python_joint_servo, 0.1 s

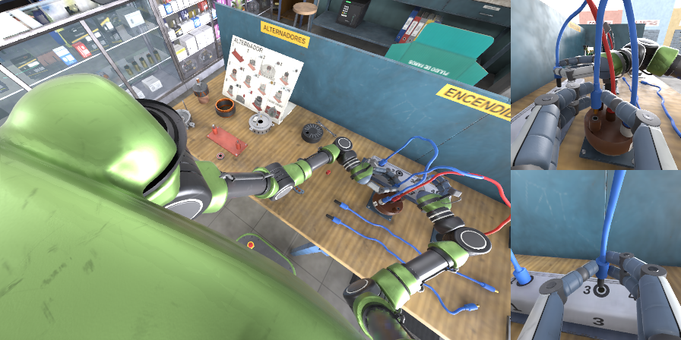R joints 25 14 92 77 -78 20, 712 -315 123, 98 16 -14, 17 -98 7, 8, tips 0 -4 143, 12 21 146, -12 22 147. L joints -20 36 51 87 -100 -7, 606 -217 117, 17 -99 0, -98 -17 -7, 9, tips 0 14 145, 12 -11 146, -12 -12 146. Torso joints 569. Base. Camera 86 38 707, 38 29 -88, 61 -79 0
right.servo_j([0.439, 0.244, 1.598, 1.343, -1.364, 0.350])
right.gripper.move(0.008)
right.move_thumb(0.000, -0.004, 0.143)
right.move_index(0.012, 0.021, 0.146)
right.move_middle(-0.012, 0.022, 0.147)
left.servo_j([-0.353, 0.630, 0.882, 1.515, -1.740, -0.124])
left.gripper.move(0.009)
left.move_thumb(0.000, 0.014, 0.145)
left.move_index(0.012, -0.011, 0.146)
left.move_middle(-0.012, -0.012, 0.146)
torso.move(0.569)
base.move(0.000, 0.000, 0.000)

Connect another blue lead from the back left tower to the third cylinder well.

right.servo_j([0.438, 0.245, 1.598, 1.341, -1.364, 0.351])
right.gripper.move(0.000)
right.move_thumb(0.000, 0.007, 0.137)
right.move_index(0.012, 0.010, 0.143)
right.move_middle(-0.012, 0.008, 0.142)
left.servo_j([-0.353, 0.632, 0.880, 1.514, -1.740, -0.124])
left.gripper.move(0.000)
left.move_thumb(0.000, 0.000, 0.139)
left.move_index(0.012, 0.002, 0.140)
left.move_middle(-0.012, 0.003, 0.139)
